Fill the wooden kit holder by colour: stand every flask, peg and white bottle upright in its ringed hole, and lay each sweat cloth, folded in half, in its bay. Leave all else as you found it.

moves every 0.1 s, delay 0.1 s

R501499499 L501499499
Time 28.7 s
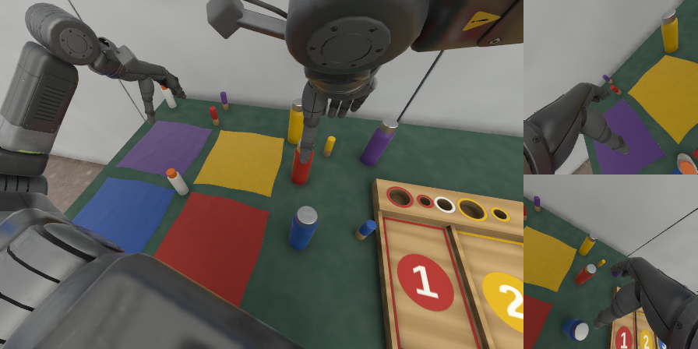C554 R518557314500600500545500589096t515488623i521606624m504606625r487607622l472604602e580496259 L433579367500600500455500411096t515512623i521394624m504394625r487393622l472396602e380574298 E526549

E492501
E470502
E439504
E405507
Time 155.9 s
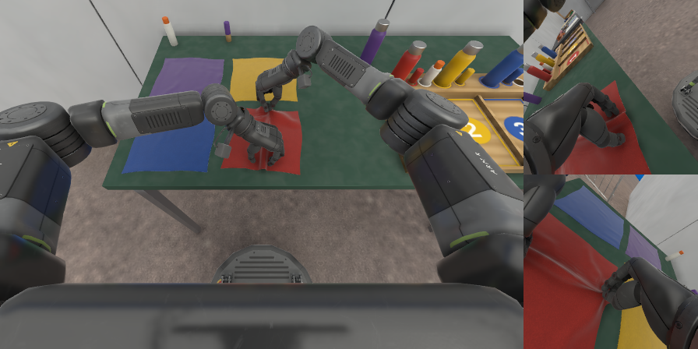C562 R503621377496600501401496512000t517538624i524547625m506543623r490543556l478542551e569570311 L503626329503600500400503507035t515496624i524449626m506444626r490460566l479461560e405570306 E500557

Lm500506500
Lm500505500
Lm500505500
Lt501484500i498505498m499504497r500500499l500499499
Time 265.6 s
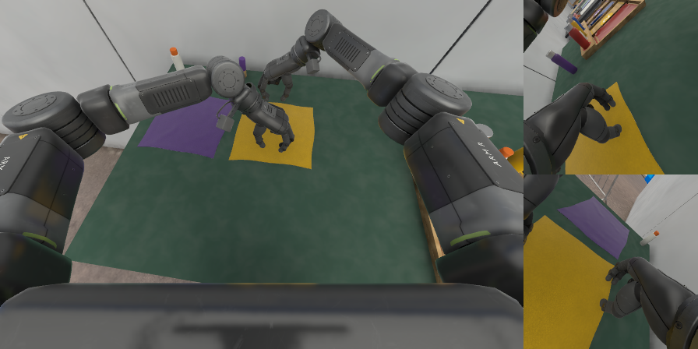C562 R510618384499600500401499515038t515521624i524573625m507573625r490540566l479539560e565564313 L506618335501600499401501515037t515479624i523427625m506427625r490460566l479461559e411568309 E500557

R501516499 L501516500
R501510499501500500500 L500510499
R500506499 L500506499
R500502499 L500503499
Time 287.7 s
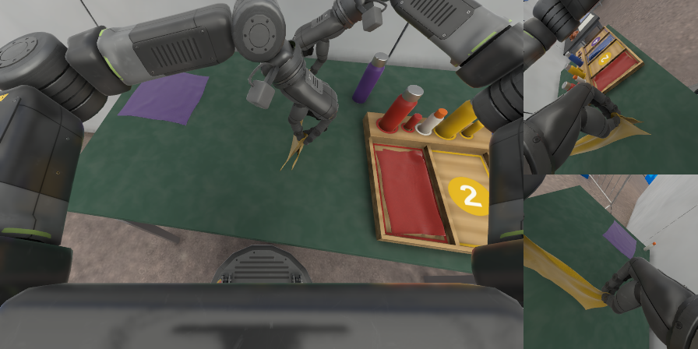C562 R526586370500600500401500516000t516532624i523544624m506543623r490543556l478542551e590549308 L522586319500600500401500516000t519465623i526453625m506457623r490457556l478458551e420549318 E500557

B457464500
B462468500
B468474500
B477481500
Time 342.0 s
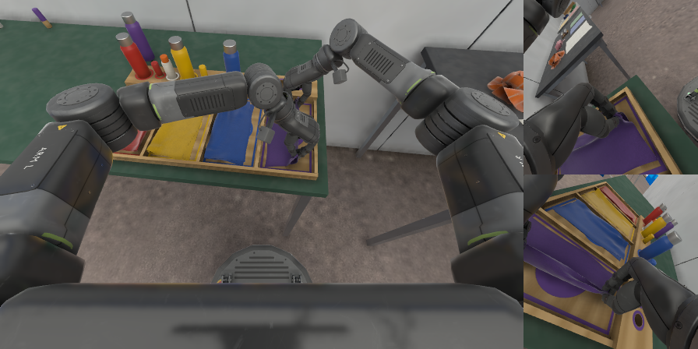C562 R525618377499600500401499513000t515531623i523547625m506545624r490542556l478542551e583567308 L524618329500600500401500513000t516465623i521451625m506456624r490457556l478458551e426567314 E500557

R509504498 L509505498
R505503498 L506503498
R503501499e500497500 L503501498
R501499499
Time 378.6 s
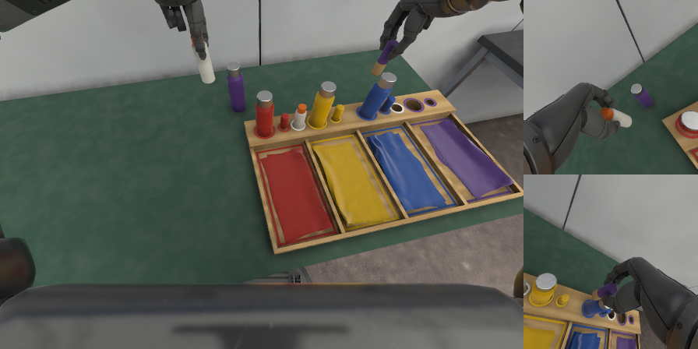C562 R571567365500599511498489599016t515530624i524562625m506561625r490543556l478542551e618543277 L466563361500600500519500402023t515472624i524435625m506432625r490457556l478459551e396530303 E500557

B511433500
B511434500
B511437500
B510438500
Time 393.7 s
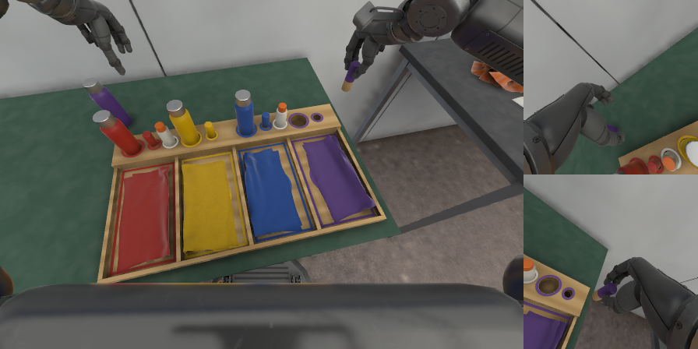C562 R555580366501600509486492599016t514530624i524562625m506561625r490543556l478542551e616547286 L414573368501600501519501402066t515494624i523413625m506413625r491460566l479461560e373541281 E500557

R480522499499496500500 L454503503500500501500
R484524500 L455510504
R488526500 L458516504
R492523500 L466517504e496503494
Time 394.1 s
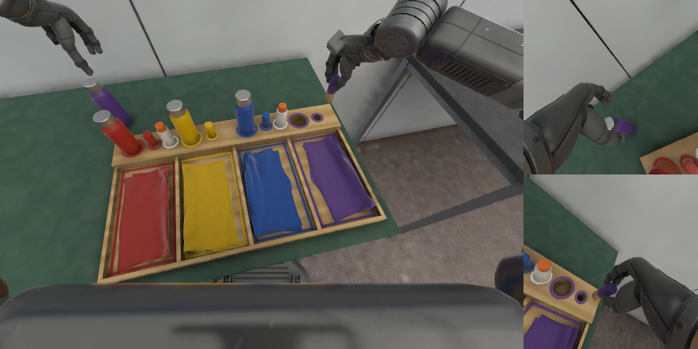C562 R546590367501600508481493598016t514530624i524562625m506561625r490543556l478542551e613551290 L394575370500600500519500402066t515494624i523413625m506413625r491460566l479461560e370544275 E500557

R495518499t502516495i499494498m499490496e498506503 L475515503
R498512499 L484510502
R500505499501500500500 L492505500
R500503499 L497502499
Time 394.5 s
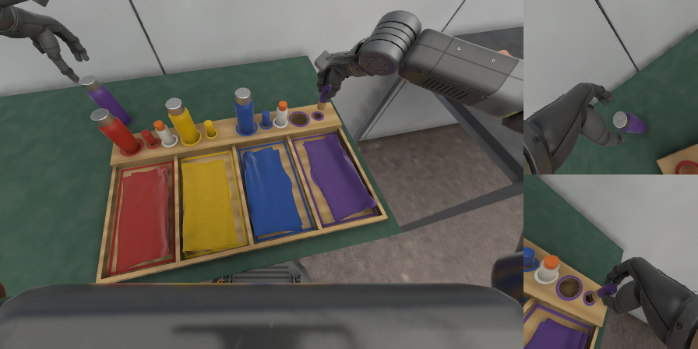C562 R543598367501600508481492598016t515530624i525561625m505560625r490543556l478542551e612554291 L382581372500600500519500402066t515494624i523413625m506413625r491460566l479461560e368545271 E500557

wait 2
R501499499
hold
L501498499
R502499499 L502498499
L503498499
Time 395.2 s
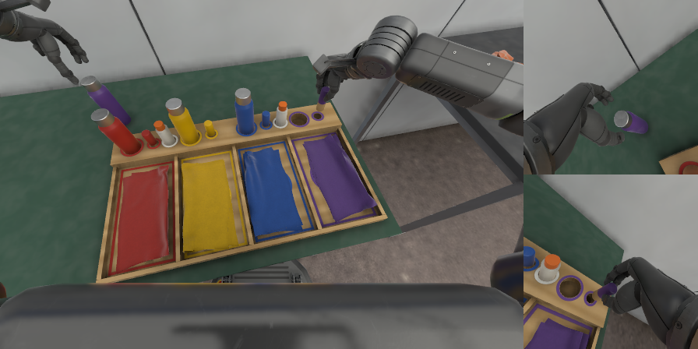C562 R543598367502600508481492598016t515530624i525561625m505560625r490543556l478542551e611554291 L381582372500600500519500402066t515494624i523413625m506413625r491460566l479461560e368545271 E500557

R502499499
hold
hold
hold
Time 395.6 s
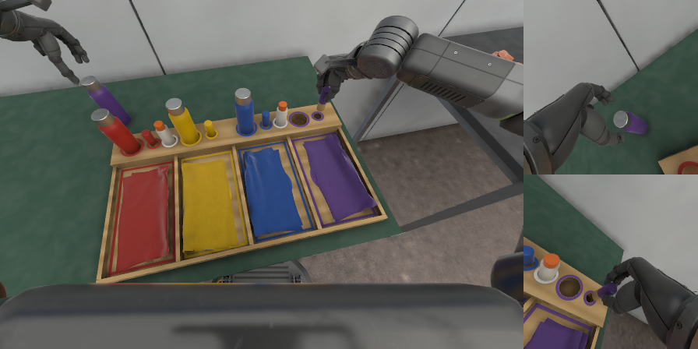C562 R544598367502600508481492598016t515530624i525561625m505560625r490543556l478542551e612554291 L382582372500600500519500402066t515494624i523413625m506413625r491460566l479461560e368545272 E500557

R501502499
R501505499
R501509499500500501500
R501511499 L501498499
R501510499500500501500
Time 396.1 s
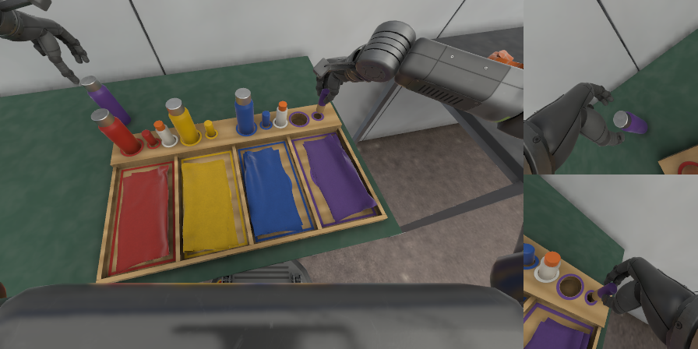C562 R544601367501600508481492598016t515530624i525561625m505560625r490543556l478542551e612555291 L382582372500600500519500402066t515494624i523413625m506413625r491460566l479461560e368545272 E500557

R501508499
R501506499
R501506499
R501505499
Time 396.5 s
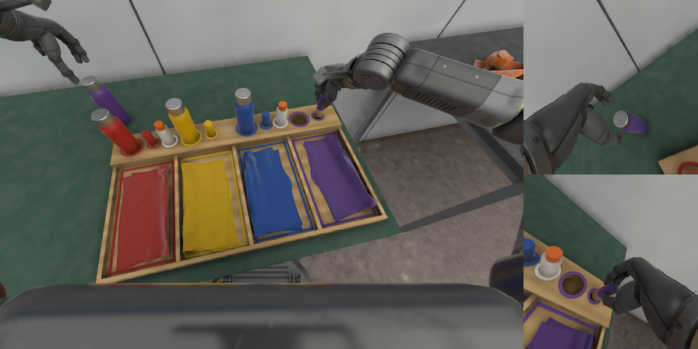C562 R544605367500600508481492598016t515530624i525561625m505560625r490543556l478542551e612557290 L382582372500600500519500402066t515494624i523413625m506413625r491460566l479461560e368545272 E500557

R501505499
R501503499
R500502499t500516495i498494498m501491496
hold
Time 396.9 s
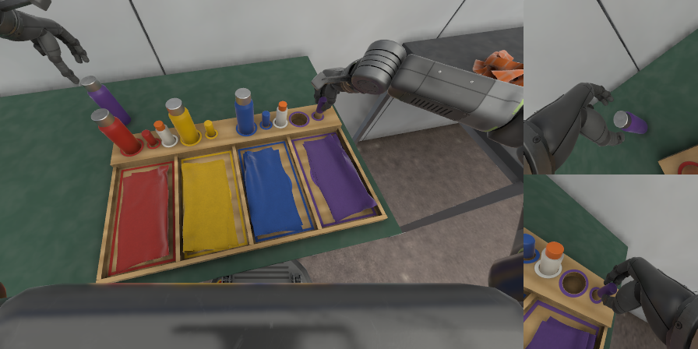C562 R544607367500600508481492598016t515530624i525561625m505560625r490543556l478542551e612558290 L382582372500600500519500402066t515494624i523413625m506413625r491460566l479461560e368545272 E500557

hold
R501499499
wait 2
R501500499
R501502499
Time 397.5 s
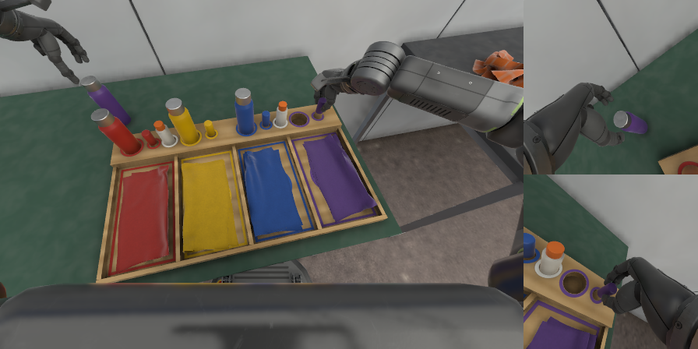C562 R544608367500600508481492598016t515530624i524561625m506560625r490543556l478542551e612559290 L382582372500600500519500402066t515494624i523413625m506413625r491460566l479461560e368545272 E500557

R501505499
R501506499
R501507499
R501507499
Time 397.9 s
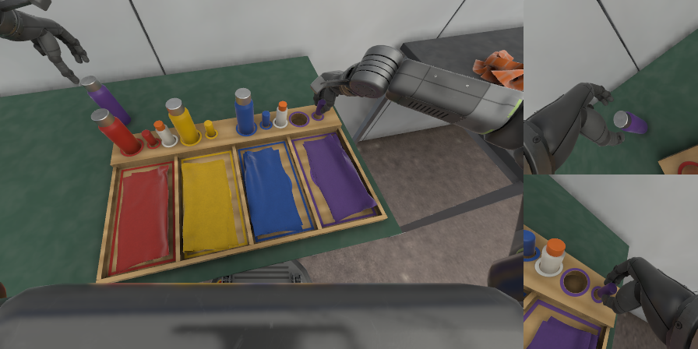C562 R544610367500600508481492598016t515530624i524561625m506560625r490543556l478542551e612560290 L382582372500600500519500402066t515494624i523413625m506413625r491460566l479461560e368545272 E500557

R500505499
R500503499
hold
hold
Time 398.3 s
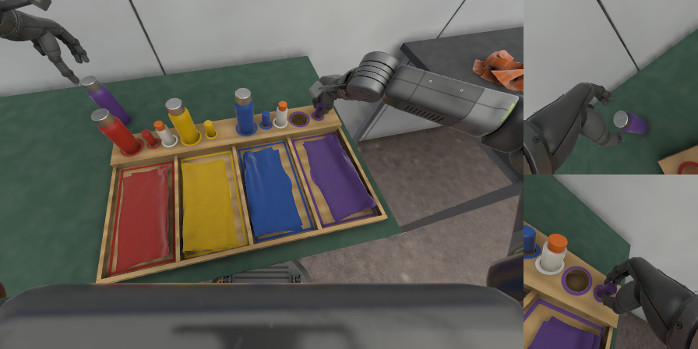C562 R544612367500600508481492598016t515530624i524561625m506560625r490543556l478542551e612561290 L382582372500600500519500402066t515494624i523413625m506413625r491460566l479461560e368545272 E500557

Rt500512497i499495499m500493498
Rt500504499i500498499m500498499
Rt500499500i500501500m500501500
Rt500499500i500501500
Rt500498500i500502500m500502500
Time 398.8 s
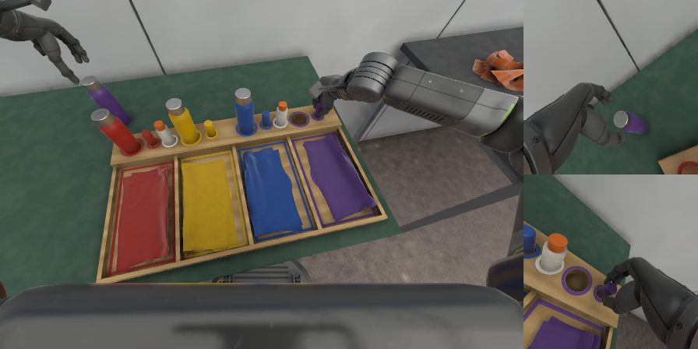C562 R544612367500600508481492598019t515529624i524563625m506562625r490543556l478542551e612561290 L382582372500600500519500402066t515494624i523413625m506413625r491460566l479461560e368545272 E500557

Rt500498500i500502500m500502500
Rt500494500i500506500m500508500r500499501l500499501
Rt500491500i500510500m500511500r500499502
Rt500493500r500498506l500499504
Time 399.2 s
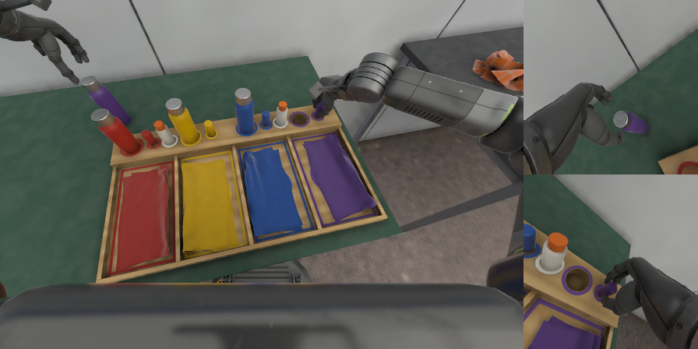C562 R544613367500600508481492598024t515526624i524565625m506565625r490543556l478542551e612561290 L382582372500600500519500402066t515494624i523413625m506413625r491460566l479461560e368545272 E500557

Ri499505500r500499504l501499504
Rr500497504l501499506
Rr500499505
Rl500499504
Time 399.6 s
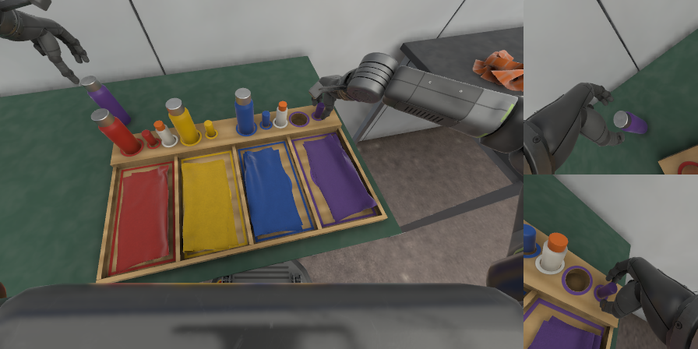C562 R544613367500600508481492598040t515519624i524574625m506574625r490541561l479540555e612561290 L382582372500600500519500402066t515494624i523413625m506413625r491460566l479461560e368545272 E500557

Rl500500502
Rr500500502
hold
hold
R501496499 Lt500495500i500505500m500505500
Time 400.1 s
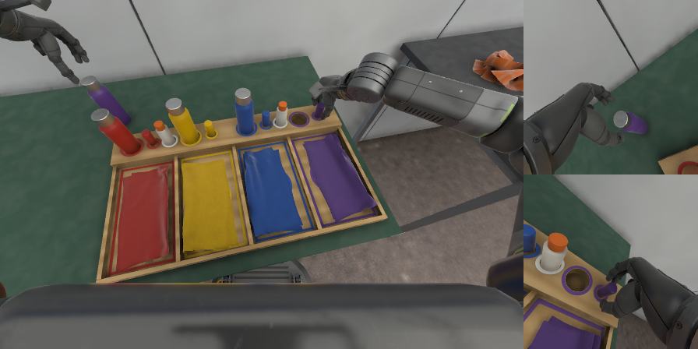C562 R544613367500600508481492598040t515519624i523574625m506574625r490540566l478539559e612561290 L382582372500600500519500402066t515494624i523413625m506413625r491460566l479461560e368545272 E500557

R501492499
R501485499 Lt500495500i500505500m500505500
R501479499 Lt501500500i501500500m500500501
R501471500e501485501 Lt500494500i500503500m500503500r500500499l500500499
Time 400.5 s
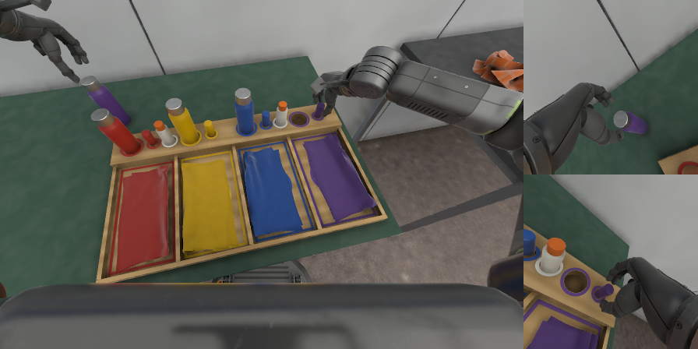C562 R544607367500600508481492598040t515519624i523574625m506574625r490540566l479539559e612559290 L382582372500600500519500402057t515489624i524418625m506417625r491460566l479461560e368545272 E500557

R501466499e501482501 Lt500499500i500502500m500502500r499500500l501500500
R505463499 Lt500495500i500503500m500503499
R510465499 Lt501486498i499508499m500508498r500500498l500500498
R520470499499502500500 Lt500500499i501500500m501500500r500500501l500501500
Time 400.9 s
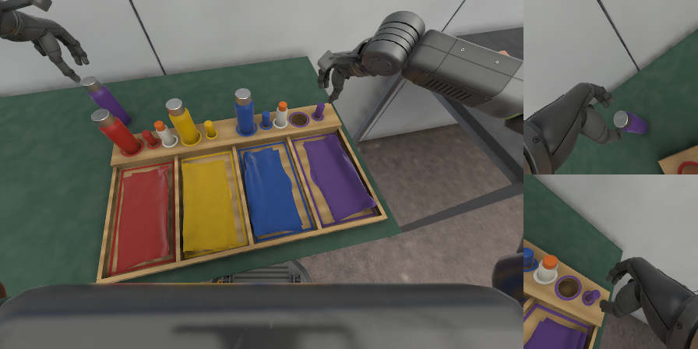C562 R545595367500600508481492598040t515519624i523574625m506574625r490540566l479539559e613554290 L382582372500600500519500402051t515486624i524420625m506420625r490460566l479461560e368545272 E500557

R528476499498503500500 Lt500503500i500498500m500498501r500500501l500500501
R533483498498504501500 L501499499m500496501l500500501
R535487498499504501500 L501501499
R536489498498504500500 L501504499
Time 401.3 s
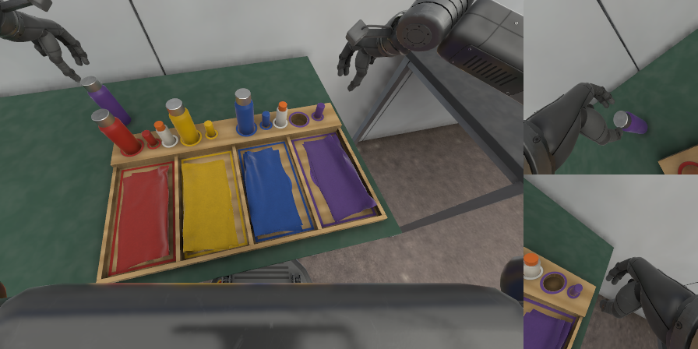C562 R556586366500600506485494599040t515519624i523574625m506574625r490540566l479539559e617550286 L382582372500600500519500402051t515486624i524420625m506420625r490460566l478461560e368545272 E500557

R536489499498504500500e511493485 L500506499
R536488499498505500500 L500507499
R535489499499504500500 L500507499
R535489499499504500500 L500507499
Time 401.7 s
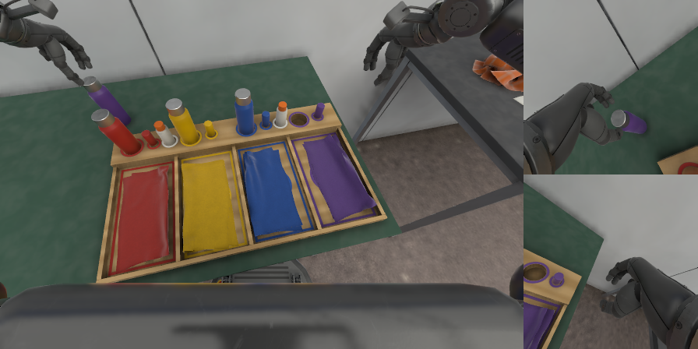C562 R571582366500600504492496600040t515519624i523574625m506574625r490540566l479539559e622548279 L382585372500600500519500402051t515486624i524420625m506420625r490460566l478461560e368546272 E500557

R536489499499504500500 L500507499
R536488498498504500500 L501507499
R535489498498504500500 L501507499
R530490499499504500500 L500507499
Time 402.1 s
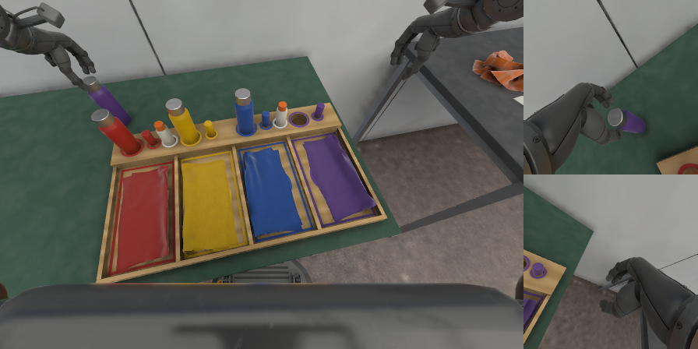C562 R586577365500600501497499600040t515519624i523574625m506574625r490540566l479539559e625547274 L381589372500600500519500402051t515486624i524420625m506420625r490460566l478461560e368547271 E500557

R523493499499503500500 L500506499
R516495498 L500505499
R509496498500501500500
R504497499 L501500499
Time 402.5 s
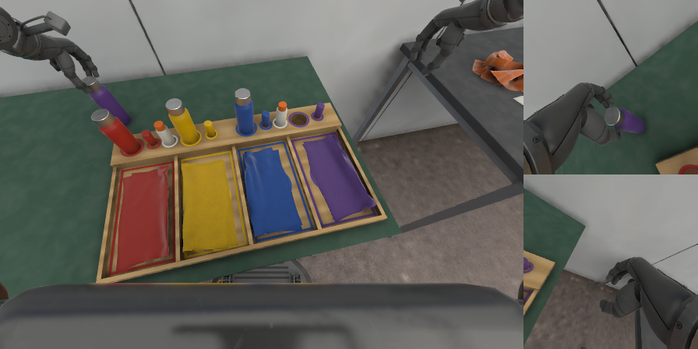C562 R595575365500600500501500600040t515519624i523574625m506574625r490540566l479539559e626546271 L381592372500600500519500402051t515486624i524420625m506420625r490460566l478461560e367548271 E500557

L501499499
hold
L500499499
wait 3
R499499499 L499499499
hold
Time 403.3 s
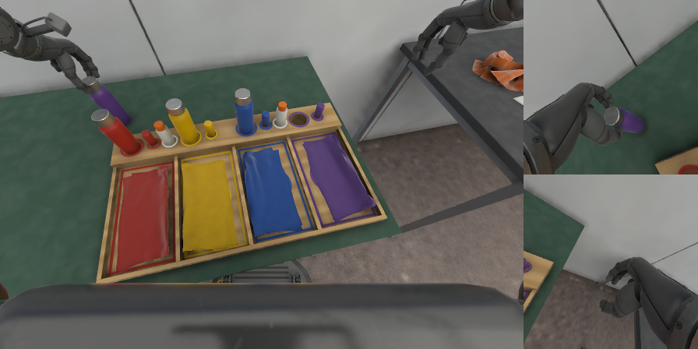C562 R596574365500600500501500600040t515519624i523574625m506574625r490540566l479539559e626546271 L381592372500600500519500402051t515486624i524420625m506420625r490460566l478461560e367548271 E500557

hold
hold
Lt500494500i500505500m500505500
hold
Lt500494500i500505500m500505500
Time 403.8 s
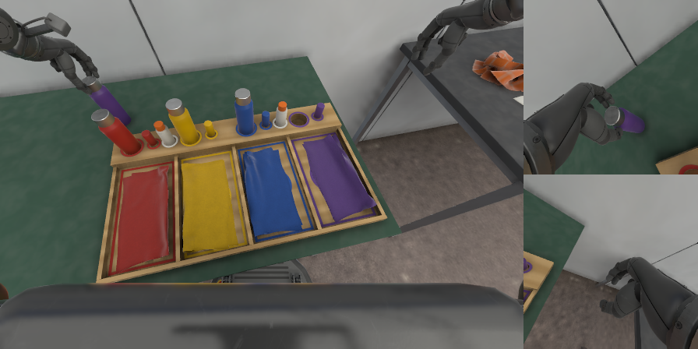C562 R595574365500600500501500600040t515519624i523574625m506574625r490540566l479539559e626546271 L381592372500600500519500402044t515482624i524423625m506423625r490460566l478461560e367548271 E500557

Lt500496500i500505500m500505500
Lt500496500i500505500m500505500
Li500505500m500505500
Lt500501500i500505500m500505500
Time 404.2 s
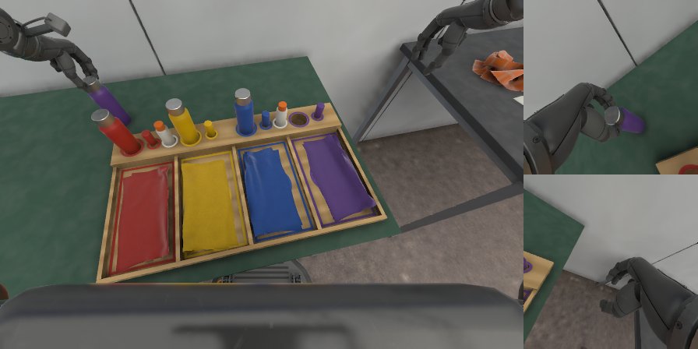C562 R595574365500600500501500600040t515519624i523574625m506574625r490540566l479539559e626546271 L381592372500600500519500402036t515479624i524428625m506428625r490460566l478461560e367548271 E500557

Lt499500500i501500500m501500500
Lt500490498i500503499m500503499r500500499l501500499
Lt501478495i499507498m500507497r500500497l501500497
Lt503473492i498512497m499512496
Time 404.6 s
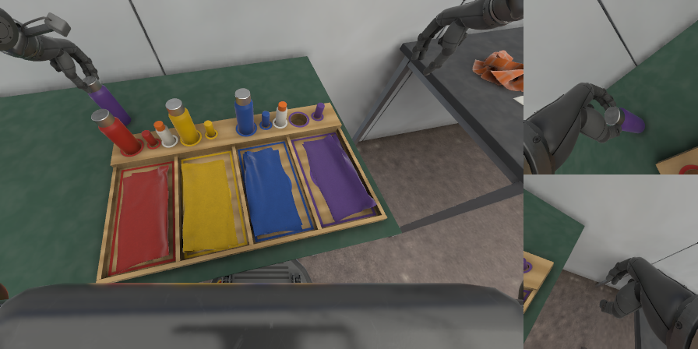C562 R595574365500600500501500600040t515519624i523574625m506574625r490540566l479539559e626546271 L381592372500600500519500402034t515478624i524429625m507429625r490460566l479461559e367548271 E500557

Lr500500497
Li498513497m499513496r500500497l501500497
hold
Lr500500497
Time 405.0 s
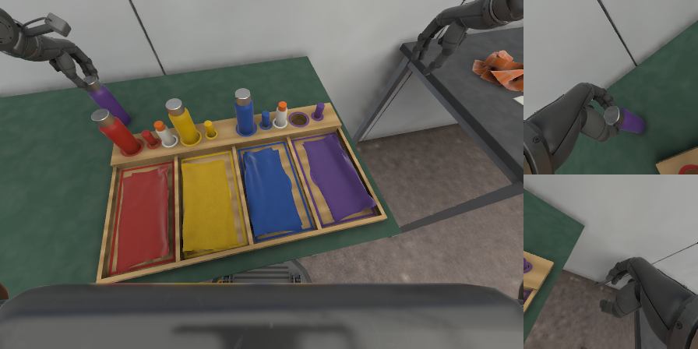C562 R595574365500600500501500600040t515519624i523574625m506574625r490540566l479539559e626546271 L381592372500600500519500402032t515476624i524430625m506430625r490460562l479461556e367548271 E500557

Lr500500497l500500498
hold
L500497499
L500495499r500499498l500499498
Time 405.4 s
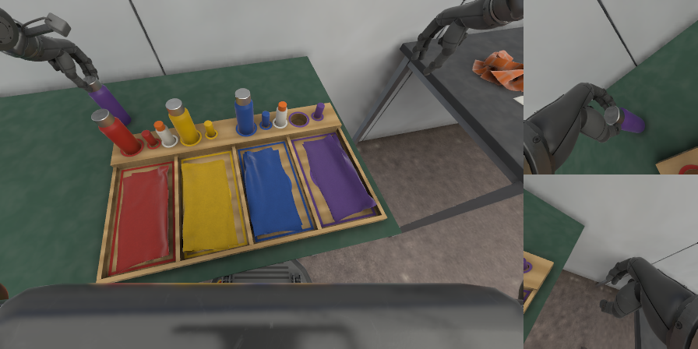C562 R595574365500600500501500600040t515519624i523574625m506574625r490540566l479539559e626546271 L381592372500600500519500402031t516476624i524430625m506430625r490460559l479461553e367548271 E500557

L500489499
L501481499
L503474499t501476493r500499499l500499499
L506467499
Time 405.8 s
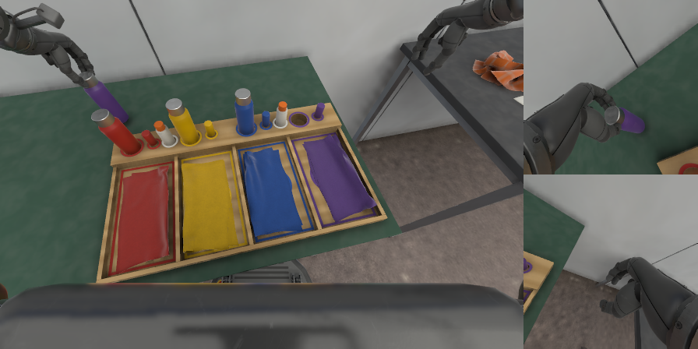C562 R595574365500600500501500600040t515519624i523574625m506574625r490540566l479539559e626546270 L381587372500600500519500402031t516476624i523430625m506430625r490459557l479460552e368547271 E500557

L514465500
L524469501500501500500r499498499l500499500
L533476502500502500500
L539484503500502500500e509489515
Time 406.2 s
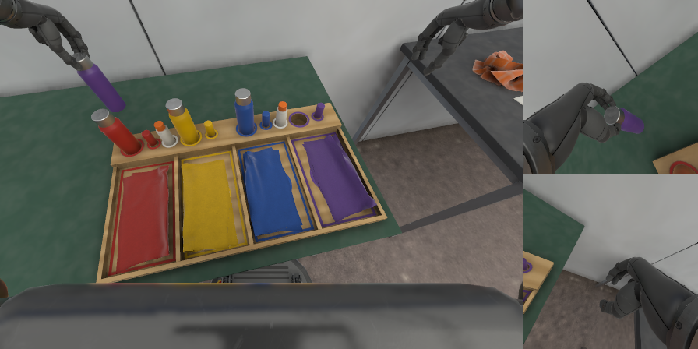C562 R595574365500600500501500600040t515519624i523574625m506574625r490540566l479539559e626546271 L388575372500600501518501402031t515476624i523430625m506430625r490458556l478459551e369544274 E500557

L542490503499502500500
L542492503500503500500
L542493503500503500500
L542493503500503500500
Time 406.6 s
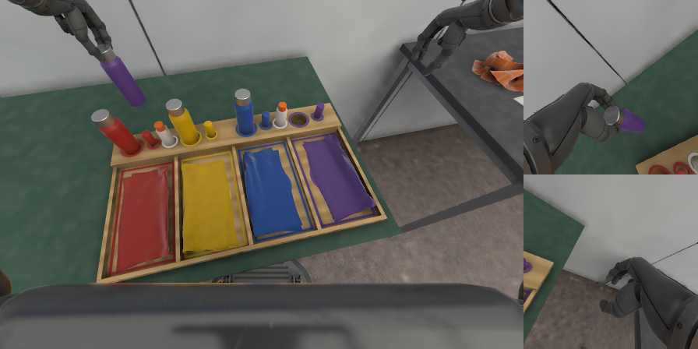C562 R595575365500600500501500600040t515519624i523574625m506574625r490540566l479539559e626546271 L405572374500600500514500401031t515476624i523430625m506430625r490457556l478458551e373541280 E500557

L542493503
L541493502500502499500
L541492502500503499500e516492518
Re500497501 L542493503500503500500e519490518
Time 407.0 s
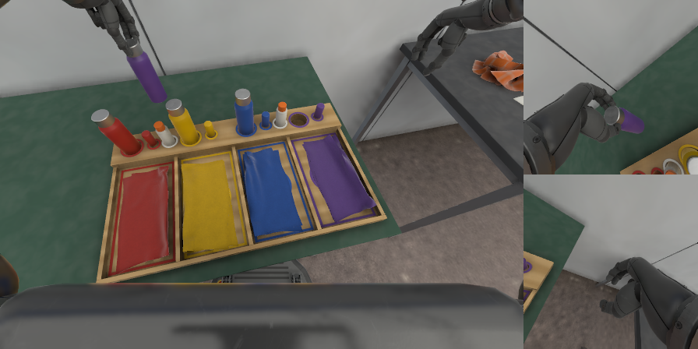C562 R595575365500600500501500600040t515519624i523574625m506574625r490540566l479539559e626546270 L423569375500600500511500401031t515476624i523430625m506430625r490457556l478458551e379539287 E500557

R500499499 L542492503500503500500
L541492503
L540493502500502500500
L541493503501503500500
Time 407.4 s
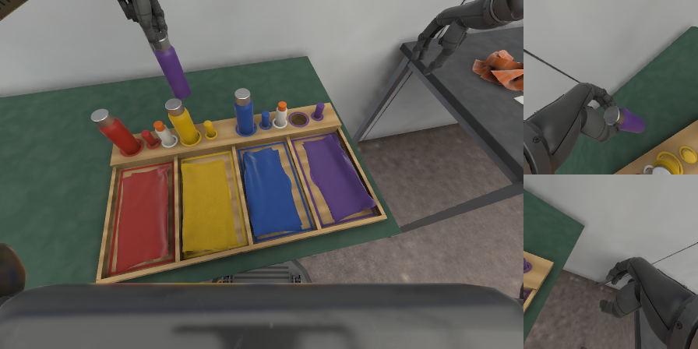C562 R595575365500600500501500600040t515519624i523574625m506574625r490540566l479539559e626545270 L441567377500600500508500400031t515476624i523430625m506430625r490457556l478458551e387536295 E500557

L541493503501503500500
L541493502500502500500e527491517
L540493502500502500500e528491516
L541492503500503500500e529493515
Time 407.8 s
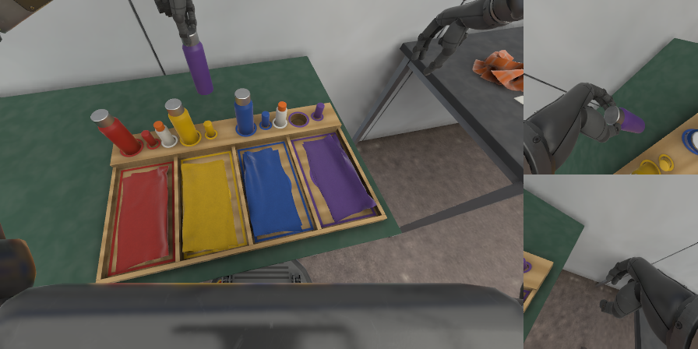C562 R595575365500600500501500600040t515519624i523574625m506574625r490540566l479539559e626546270 L458565378500600500504500400031t515476624i523430625m506430625r490457556l478458551e397533303 E500557

L540493503500503499500e531493515
L540493503501503499500
L540493502
L541493502500502500500
